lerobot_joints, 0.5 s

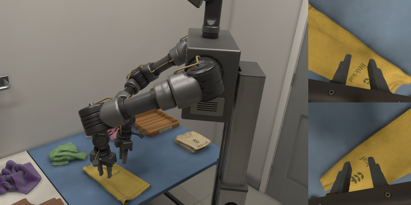R joints 54 13 -94 90 -70 -37 128, 403 -62 875, 6 8 -99, -52 85 4, 34. L joints 68 8 -112 77 -58 -11 53, 455 66 875, -6 -8 -100, 96 -27 -4, 34. Torso joints 945. Base. Camera 135 1158 1755, 9 -91 -41, -99 -12 4
{"right_j1.pos": 53.9, "right_j2.pos": 13.5, "right_j3.pos": -93.8, "right_j4.pos": 90.2, "right_j5.pos": -69.9, "right_j6.pos": -36.8, "right_j7.pos": 128.2, "right_grip.pos": 31, "left_j1.pos": 67.7, "left_j2.pos": 7.8, "left_j3.pos": -112.2, "left_j4.pos": 76.7, "left_j5.pos": -57.6, "left_j6.pos": -11.1, "left_j7.pos": 53.1, "left_grip.pos": 31, "t1.pos": 944.6, "forward.pos": 0.0, "left.pos": 0.0, "turn_left.pos": 0.0}

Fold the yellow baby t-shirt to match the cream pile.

{"right_j1.pos": 52.6, "right_j2.pos": 11.8, "right_j3.pos": -98.5, "right_j4.pos": 85.6, "right_j5.pos": -62.8, "right_j6.pos": -36.4, "right_j7.pos": 109.3, "right_grip.pos": 31, "left_j1.pos": 66.0, "left_j2.pos": 3.3, "left_j3.pos": -116.9, "left_j4.pos": 67.8, "left_j5.pos": -52.6, "left_j6.pos": -7.1, "left_j7.pos": 36.1, "left_grip.pos": 31, "t1.pos": 944.6, "forward.pos": 0.0, "left.pos": 0.0, "turn_left.pos": 0.0}
